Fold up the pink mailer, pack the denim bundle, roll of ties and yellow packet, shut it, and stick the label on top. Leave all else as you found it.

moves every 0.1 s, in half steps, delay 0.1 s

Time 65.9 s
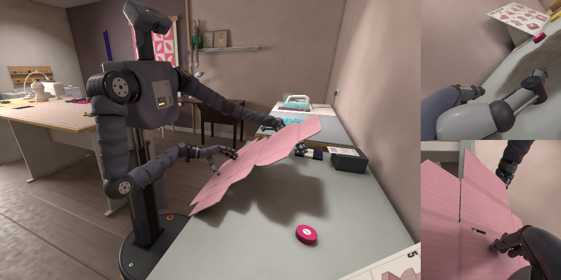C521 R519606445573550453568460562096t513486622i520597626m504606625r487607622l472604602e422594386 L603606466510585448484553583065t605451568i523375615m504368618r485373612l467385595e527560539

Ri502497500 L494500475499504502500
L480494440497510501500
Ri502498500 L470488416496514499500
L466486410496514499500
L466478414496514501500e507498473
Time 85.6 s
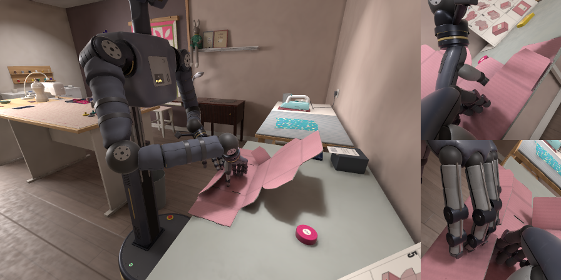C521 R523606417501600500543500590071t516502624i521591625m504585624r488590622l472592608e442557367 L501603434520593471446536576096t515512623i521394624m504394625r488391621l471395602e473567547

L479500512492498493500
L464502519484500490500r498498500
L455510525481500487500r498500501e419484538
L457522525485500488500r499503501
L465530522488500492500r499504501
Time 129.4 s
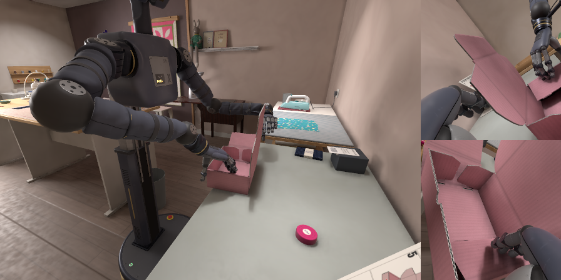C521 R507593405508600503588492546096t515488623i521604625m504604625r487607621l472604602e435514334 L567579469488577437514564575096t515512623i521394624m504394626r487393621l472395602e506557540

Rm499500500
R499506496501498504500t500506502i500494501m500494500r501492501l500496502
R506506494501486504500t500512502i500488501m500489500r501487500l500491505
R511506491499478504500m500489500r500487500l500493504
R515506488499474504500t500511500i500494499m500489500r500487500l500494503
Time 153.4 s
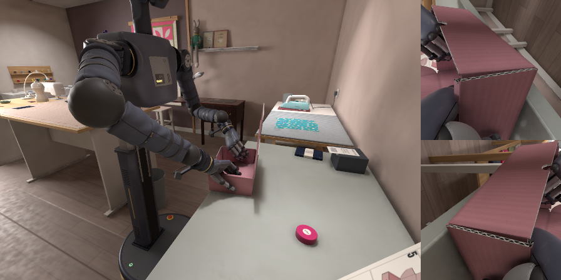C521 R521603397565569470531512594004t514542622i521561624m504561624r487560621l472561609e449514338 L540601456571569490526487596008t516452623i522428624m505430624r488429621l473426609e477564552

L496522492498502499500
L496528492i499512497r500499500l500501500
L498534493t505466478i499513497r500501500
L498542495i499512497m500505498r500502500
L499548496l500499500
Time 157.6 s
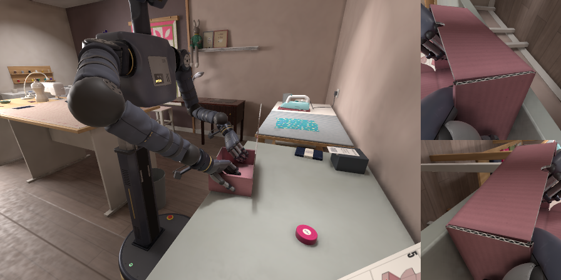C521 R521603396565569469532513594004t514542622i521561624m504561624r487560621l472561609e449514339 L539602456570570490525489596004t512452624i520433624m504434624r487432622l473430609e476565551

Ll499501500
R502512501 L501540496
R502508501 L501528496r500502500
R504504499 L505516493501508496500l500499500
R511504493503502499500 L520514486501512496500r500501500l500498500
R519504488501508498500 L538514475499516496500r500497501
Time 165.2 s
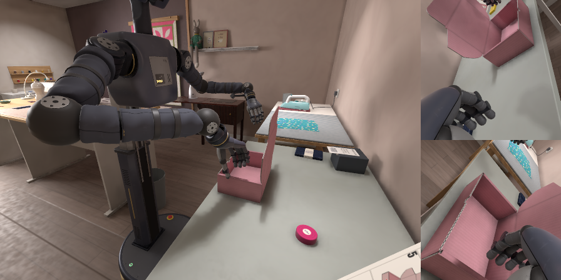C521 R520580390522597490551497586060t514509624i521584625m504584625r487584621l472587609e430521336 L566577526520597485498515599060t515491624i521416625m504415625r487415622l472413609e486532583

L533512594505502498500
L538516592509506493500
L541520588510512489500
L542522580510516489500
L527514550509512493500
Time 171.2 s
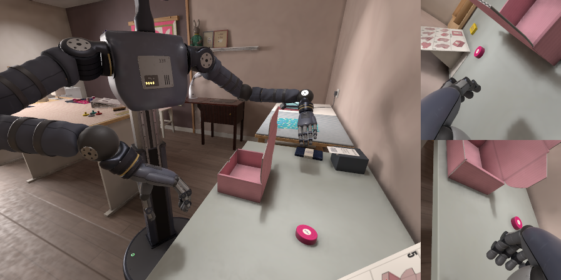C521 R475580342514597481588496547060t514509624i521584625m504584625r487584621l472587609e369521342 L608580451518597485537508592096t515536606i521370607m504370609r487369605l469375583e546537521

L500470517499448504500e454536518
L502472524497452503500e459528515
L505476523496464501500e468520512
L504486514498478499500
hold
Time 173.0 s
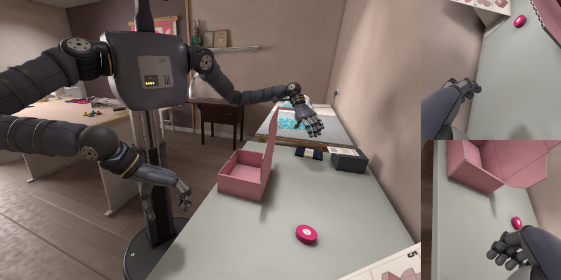C521 R475580342514597481588496547060t514509624i521584625m504584625r487584621l472587609e369521342 L609572456521597490496511599096t515534608i521373611m504372611r487372607l470377586e536544525

L503466503500462500500t500494504i500502501m500503501r500505503l501502503
L505466504502462501500t500498501i500505502m500502500l500502502
L505470504501462503500t500507496i500502502m500503503
L507474505501462503500t500502499i500501501
L510476508501462503500t500499500
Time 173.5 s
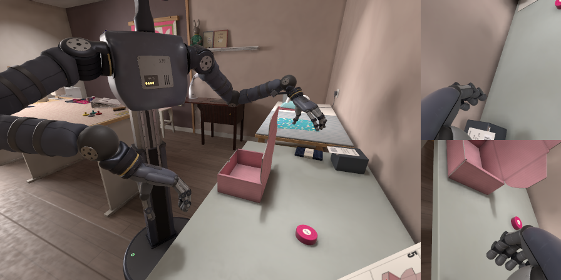C521 R474580342514597481588496547060t514509624i521584625m504584625r487584621l472587609e369521342 L610563457521598498463510592096t515525615i521384618m504381617r488382614l472387596e534544527

L513476511499464502500
L514478513499464502500t500496502i500501500m500501500
L516482514501462503500t500487505i500508503m500505501
L520486515501462503500t500500501i500499500m501500500
L521488518502462501500m500498499
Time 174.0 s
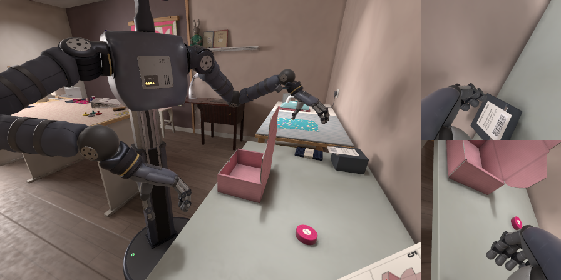C521 R475580342514597481588496547060t514509624i521584625m504584625r487584621l472587609e369521342 L613558461518598505433508574096t515520618i521386619m504384619r488382614l472388597e535544525

L521492518502462501500m500497499
L519496517501464503500
L519498517501464503500
L518504517501462503500
L518508515499462502500
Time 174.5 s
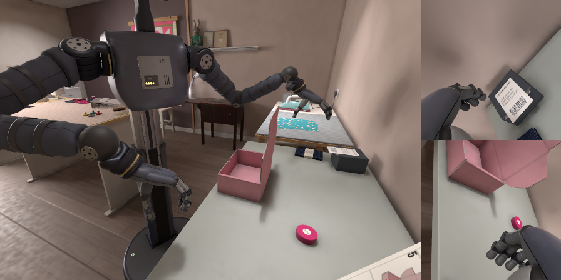C521 R475580342514597481588496547060t514509624i521584625m504584625r487584621l472587609e369521342 L618556466513598512412506547096t515523617i521383618m504382619r488382614l472388597e539543522

L515514512501464503500
L513516511502464501500
L511520510502462501500
L510526508501462503500
L508528507501462503500
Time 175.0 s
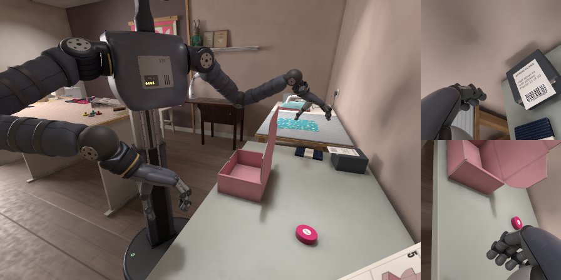C521 R475580342514597481588496547060t514509624i521584625m504584625r487584621l472587609e369521342 L622560469506599516401504510096t515523617i521383618m504382619r488382614l472388597e542545516

L508530507501464503500
L508532507501464503500
L508530507502462501500
L509530505500462500500
L509532505499464502500
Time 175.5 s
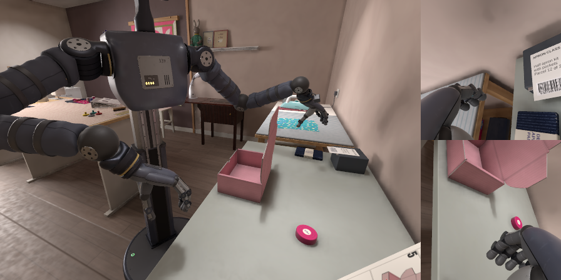C521 R475580342514597481588496547060t514509624i521584625m504584625r487584621l472587609e369521342 L624568471499598517402502479096t515523617i521383618m504382619r488382614l472388597e544547509

L508532507501464503500
L508530507501462503500
L508530507501462503500
L508530507501464503500
L508532507501464503500
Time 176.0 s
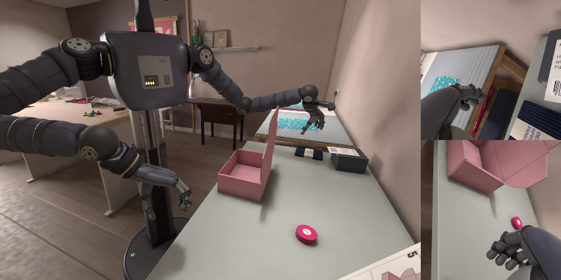C521 R475580342514597481588496547060t514509624i521584625m504584625r487584621l472587609e369521342 L626576473491598516415501447096t515523617i521383618m504382619r488382614l472388597e546549499

L509532510502462501500
L509532510502462501500
L508530507499462502500
L508530507499464502500
L506528506501466503500
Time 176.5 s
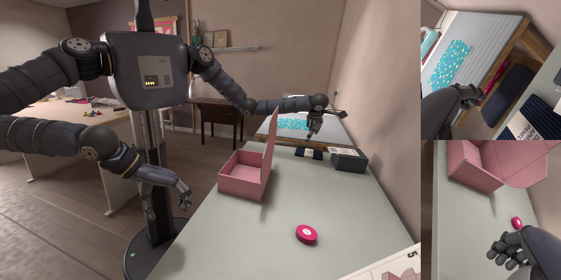C521 R475580342514597481588496547060t514509624i521584625m504584625r487584621l472587609e369521342 L628585475484598512439499421096t515523617i521383618m504382619r488382614l472388597e550548488

L504518506502478501500
hold
hold
hold
hold
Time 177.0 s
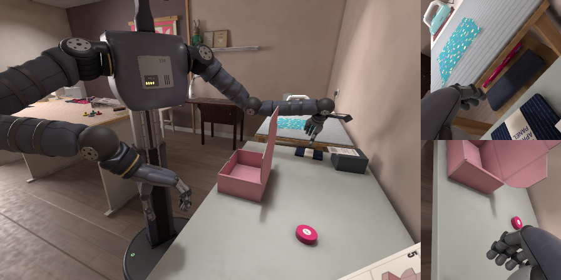C521 R475580342514597481588496547060t514509624i521584625m504584625r487584621l472587609e369521342 L629589476481598509452499412096t515523617i521383618m504382619r488382614l472388597e552546483

L505532504
L511562506500502500500
L507574505
L504568501
L500554500
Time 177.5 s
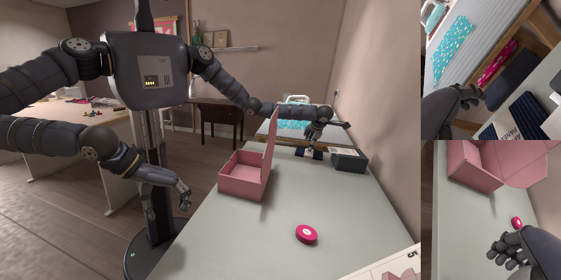C521 R475580342514597481588496547060t514509624i521584625m504584625r487584621l472587609e369521342 L631599477481598510452499412096t515523617i521383618m504382619r488382614l472388597e552546481

L500536500
L500516500
hold
hold
hold
Lt500494503i500507504m500505503r500503503l500510507
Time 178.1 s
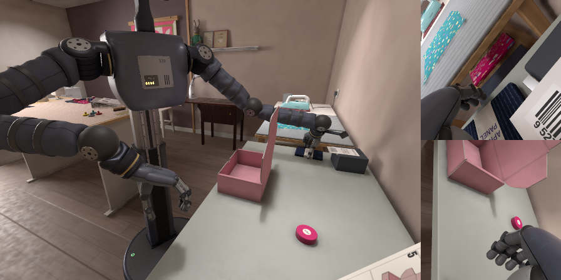C521 R475580342514597481588496547060t514509624i521584625m504584625r487584621l472587609e369521342 L631607477482598510452499413096t515523617i521383618m504382619r488382614l472388597e552546478

L498500499
Li500507503m500505503r500504503l500508505
Li500506503m500505503r500506503l500504502
Lm500504503r500506503l500503501
Lt500496502i500503502m500505503r500505503l500499500
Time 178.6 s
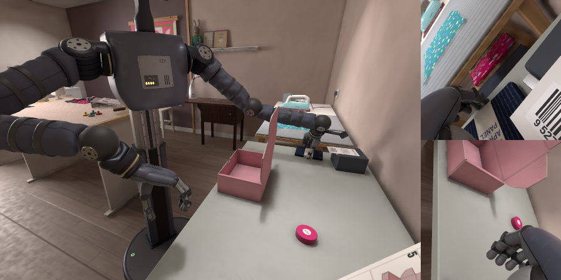C521 R475580342514597481588496547060t514509624i521584625m504584625r487584621l472587609e369521342 L631607477482598510452499413096t515517620i521392623m504390623r488388619l472399604e552547478

Li500504502m500505502r500504502l500497499
Lt500496503m500506501r500505501
Lt500496502i500499500m500505500r500505501l500501500
Lt500499501i500499500m500505500r500506500l500504502
Lt501500500m500505500r500505500l500505502
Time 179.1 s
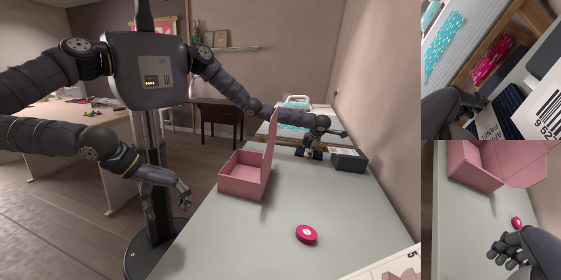C521 R474580342514597481588496547060t514509624i521584625m504584625r487584621l472587609e369521342 L631607477482598510452500413096t515514622i521394624m504398625r488396622l473400605e552547478

Lt500497501i500501500m500501500r500504500l499500500
Lt500489503i500504501m500501500r500501500
Lt500482504i500507502m500502500r500502500
Lt500479505i500508503m500505501r500503501
Lt500482504m500507501r500505501
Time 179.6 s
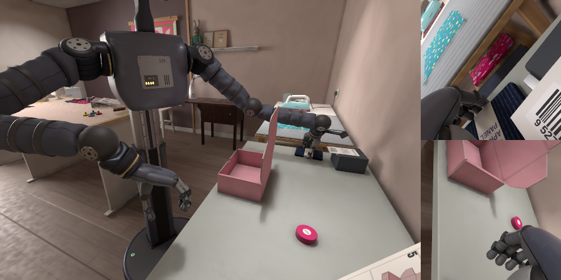C521 R474580342514597481588496547060t514509624i521584625m504584625r487584621l472587609e369521342 L630607477482598509452499413096t515510624i521396624m504398625r488398621l473404606e552547478

Lt500480503i500512503m500511500l500501500
Lt500479504m500510500r500504501
L500494500
L500478500i500510503
L502458501
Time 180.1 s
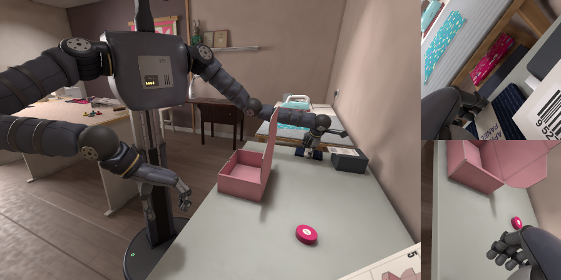C521 R475580342514597481588496547060t514509624i521584625m504584625r487584621l472587609e369521342 L630606477481598509452499413096t515511623i521397625m504399625r487399622l473408608e552547478

L501440503
L499432502
L499428502e510488520
L500444500
L500472500
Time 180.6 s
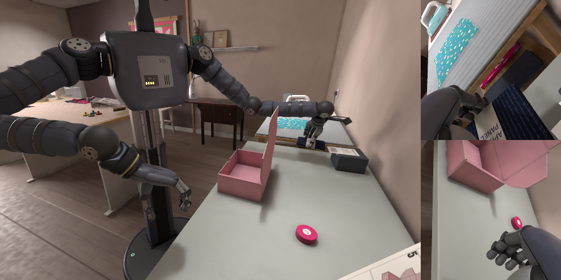C521 R475580342514597481588496547060t514509624i521584625m504584625r487584621l472587609e369521342 L631589477482598510452500412096t515511623i521397625m504400625r487399622l473408608e553545483

hold
Lt498478504m501508500
hold
R495498502 L499488497502508501500
R488496504501500496500 L498466493504522499500
R483496505 L498448489507532498500
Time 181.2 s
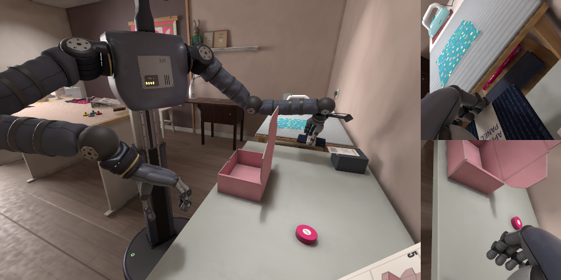C521 R474580342514597481588496547060t514509624i521584625m504584625r487584621l472587609e369521342 L631588477482598511450500414096t514511623i521397625m504400625r487399622l473408608e553545484

R479496505501500496500 L496444488509536499500
R481496506502500494500 L497444490509536499500
R483496505502500494500 L497446490509536499500
R483496505501500496500 L498444489509536499500
R481496506501498496500 L496446488509536499500
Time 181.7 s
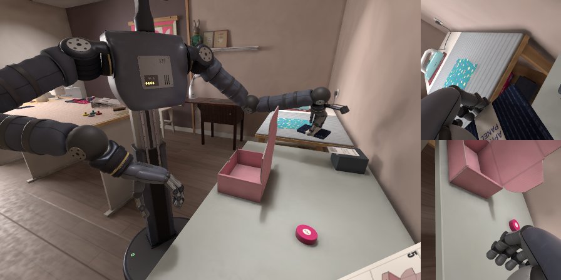C521 R470579344519597482588492547060t514509624i521584625m504584625r487584621l472587609e363519344 L630574474488597523425507434096t514511623i521397625m504400625r487399622l473408608e552545492

R481496506502498494500 L495444490507536498500
R482496504502500494500 L495446490509536499500
R482496504501500496500 L495444490509534499500t500478504i499509502r501503500
R481496506501500496500 L496446488509534499500
R483494507500500494500 L497446490507536498500e507476536
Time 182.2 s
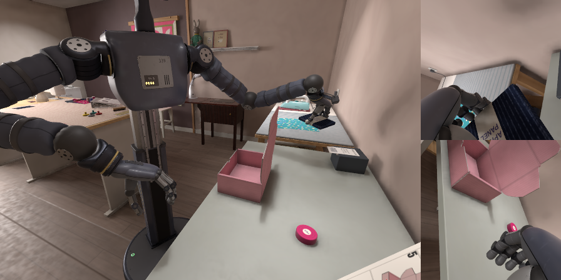C521 R465578345523596484587488548060t514509624i521584625m504584625r487584621l472587609e358517347 L630559472499594533408512463096t514511623i521397625m504399625r488399622l473407608e552542500

R483496505 L494448492507536498500
R483496507501500496500 L489456496507536498500t500480504r500505501
R481496506502500494500 L482466498509536499500
R482496504502500494500 L474478502509536499500
R482496504501500496500 L468490508509536499500
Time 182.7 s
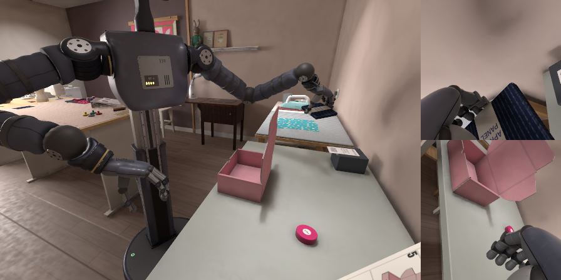C521 R461576347527595484586483548060t514509624i521584625m504584625r487584621l472587609e352514349 L628547470513591539401515496096t515511623i521397625m504399625r488399621l473407608e552537510

R483496507501498496500 L460500512509536499500
R483494507502498494500 L456510512507534498500
R483496507502500494500 L455516508507534498500t498479504r501504501
R482496504501500496500 L458520498509536499500
R482496504501500496500 L464520488509536499500
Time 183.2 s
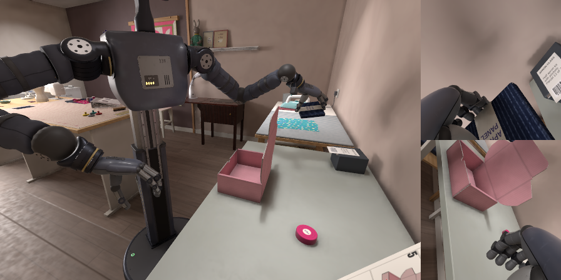C521 R456575348532594486585479548060t514509624i521584625m504584625r487584621l472587609e347511352 L618548472527588539406516530096t515511623i521397625m504399625r488399622l473407608e542540523

R482496504501500496500 L470522477509534499500
R483496507502500494500 L475522468509534499500e482494521
R483496505502500494500 L478524459508536501500
R483498505501500496500 L482524456509536499500
R483496505501500496500 L482526454509536499500
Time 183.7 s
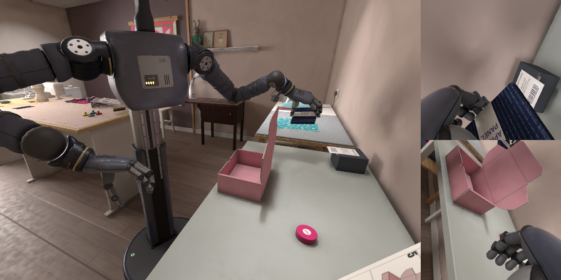C521 R452574350536593487584474548060t514509624i521584625m504584625r487584621l472587609e343507355 L611553465540585535421513560096t515511623i521397625m504399625r488399622l473407608e535540529

R481496506502498494500 L484524454509536499500
R481496506502498494500 L484522454507536498500
R485498506 L486518466504528499500
L491510484502514501500
L499502497
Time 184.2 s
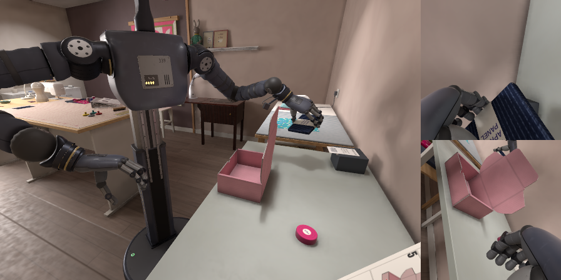C521 R448573351539591489583471548060t514509624i521584625m504584625r487584621l472587609e339504358 L607559453551582527444508582096t515511623i521397625m504399625r488399622l473406608e535538531

Lt497480504i500508502m500509501r500504501
hold
hold
B500500501
B500500508
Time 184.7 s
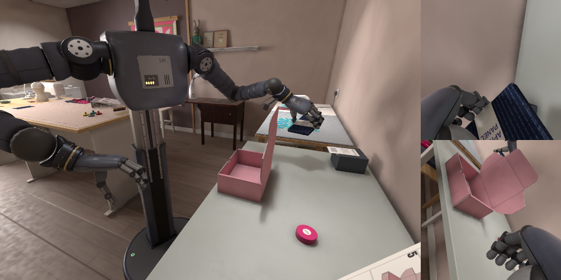C521 R448573351539591489583471548060t514509624i521584625m504584625r487584621l472587609e339504358 L607560453552582526445508583096t514512623i521397625m504399626r488399622l473406607e535537531

Lt500480504i500507502r500503501 B500500521
B500500536
R502498501 L501500503 B500500550
L501500504 B500500560
B500500568
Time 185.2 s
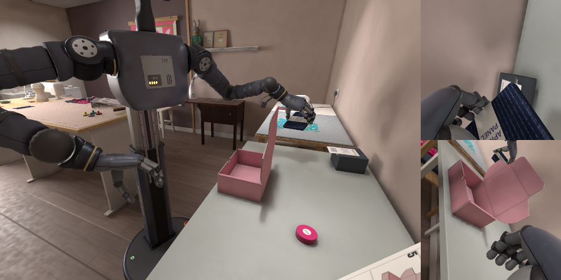C521 R460573353540591493577470557060t514509624i521584625m504584625r487584621l472587609e349504349 L606560473548582532435508576096t515511623i521396625m504399626r488399622l473406607e528537541

R502500501 L499498502 B500500573
L499498502 B500500574
B500500572
B500500567
B500500560
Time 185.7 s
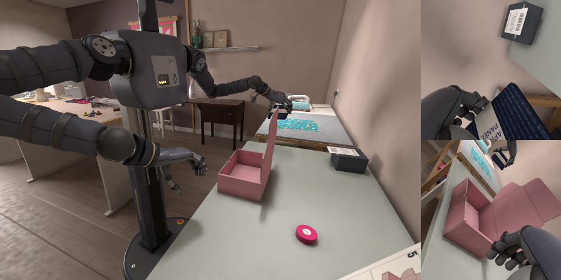C521 R488573364540591504559471575060t514509624i521584625m504584625r487584621l472587609e382504331 L597560519538582543418508556096t515511623i521396625m504399626r488399622l473406607e504537563

B500500548
R498500499 L499498497 B500500535
R496500499 L499498496 B500500520
hold
R497500497 L501498496
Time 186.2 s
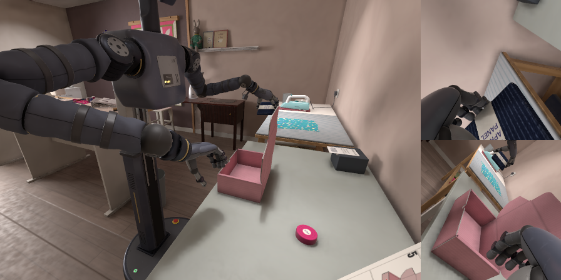C521 R501573373539591510548471583060t514509624i521584625m504584625r487584621l472587609e403504324 L588560541532582548411508544096t515511623i521396625m504399626r488399622l473406607e486537573

hold
hold
hold
L474502466499514504500
L448504429499528508500
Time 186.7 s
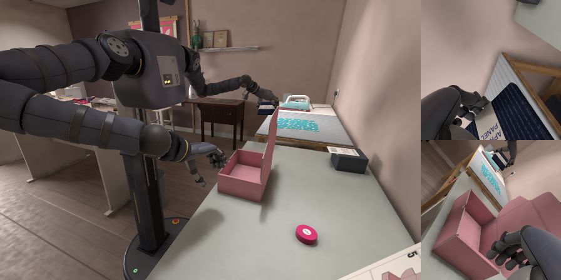C521 R500573372540591509548471583060t514509624i521584625m504584625r487584621l472587609e403504324 L588560539532582548411508545096t515511623i521396625m504399626r488399622l473406607e487537572

L437506413499534510500
L440508411499534510500
L444512411499534510500
L448512412499534510500
L452514412498534512500
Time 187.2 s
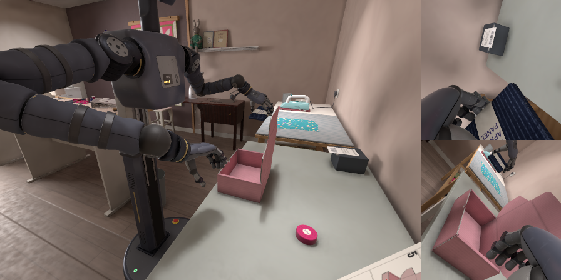C521 R500573372540591509548471583060t514509624i521584625m504584625r487584621l472587609e403504324 L571563513538585535431501572096t515511623i521396625m504399626r488399622l473406607e486535574

L456516408498536512500
L456518406497536509500
L456518406497534509500
L456518406498534512500
L458518407498534512500
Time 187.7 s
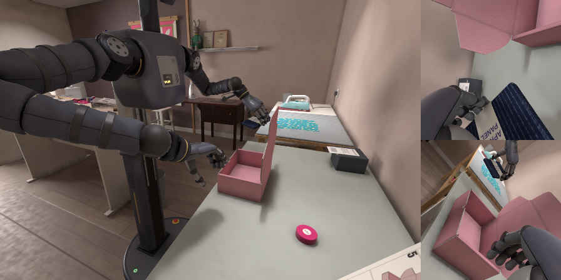C521 R500573372540591509548471583060t514509624i521584625m504584625r487584621l472587609e403504324 L561567491539589523455497589096t515511623i521396625m504399626r488399622l473406607e495535572

L460518408497534509500
L458518407497534509500
L456518406498534512500
L456518406498534512500
L458516407497534509500e527548427
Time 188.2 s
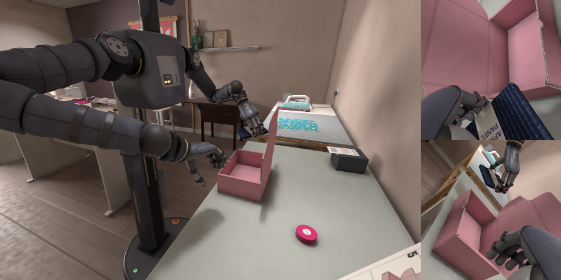C521 R500573372540591509548471583060t514509624i521584625m504584625r487584621l472587609e403504324 L549572466535593510485495599096t515511623i521396625m504399626r488399622l473406607e506544559

L458516407497534509500
L460518408498534512500
L463516407498534512500
L473514402499534510500
L484510399497534509500
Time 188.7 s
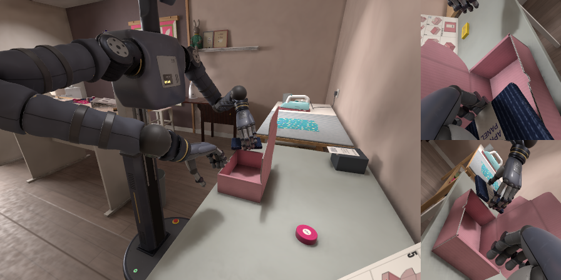C521 R500573372540591509548471583060t514509624i521584625m504584625r487584621l472587609e403504324 L538578437527596498520496598096t515511623i521396625m504399626r488399622l473406607e516556534

L499504398496534511500
L507500405497532509500
L508500439498520506500
hold
L499498502
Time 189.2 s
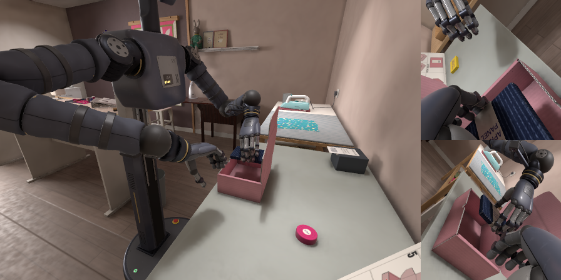C521 R500573372540591510548471583060t514509624i521584625m504584625r487584621l472587609e403504324 L539579418519598492541500591096t515511623i521396625m504399626r488399622l473406607e524556516

hold
hold
hold
L503500499
L502500501
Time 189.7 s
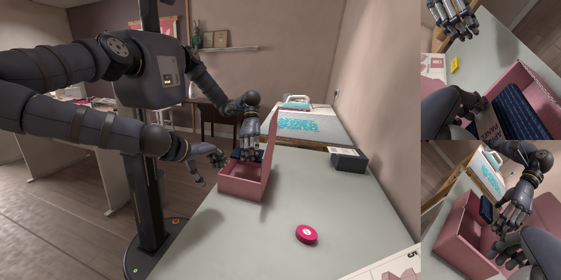C521 R500573372540591510548471583060t514509624i521584625m504584625r487584621l472587609e403504324 L539579418519598491541500591096t515511623i521396625m504399626r488399622l473406607e524556516

hold
hold
Lt499482503i499508502m500510500r501503501
hold
L500516500
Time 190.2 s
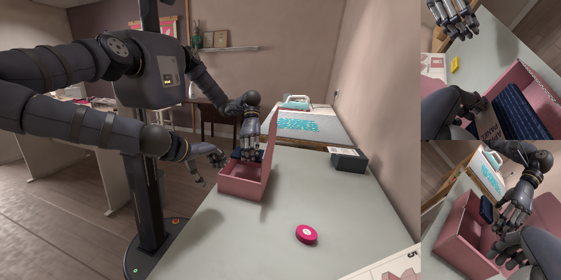C521 R500573372540591510548471583060t514509624i521584625m504584625r487584621l472587609e403504324 L539579419519598491541500591096t515511623i521397625m504399626r488399622l473406607e524556516

L500548500e480514504
L500572500e471520505
L500578500
L500574500
L498570499
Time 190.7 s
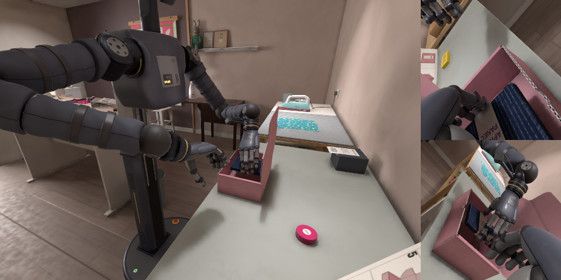C521 R500573372540591509548471583060t514509624i521584625m504584625r487584621l472587609e403504324 L539594418519598492540500591096t514511623i520397625m504399625r488399623l473406607e519559517

L498560499
L500544500r500502500
L499526502
hold
hold
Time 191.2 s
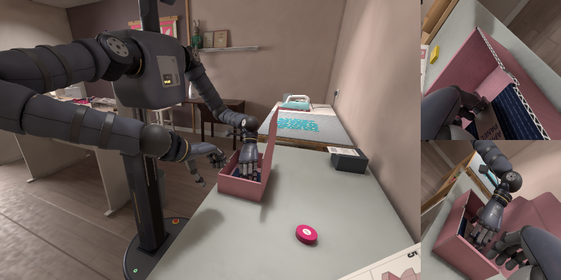C521 R500573372540591510548471583060t514509624i521584625m504584625r487584621l472587609e403504324 L539606418519598491540500591096t514511623i520397625m504399625r488399622l473406607e515562517

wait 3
L500498500
hold
hold
Lt500491502i500504501m500505500r500501500l500499500
Lt501500500i500501500m500501500r500500501l500499500
Lt500501500i500498500m500498500r500498500
Lt500502499i500497499m500497500r500497500l500498499
Lt499502499i500496499m500496500r500496499l500496498
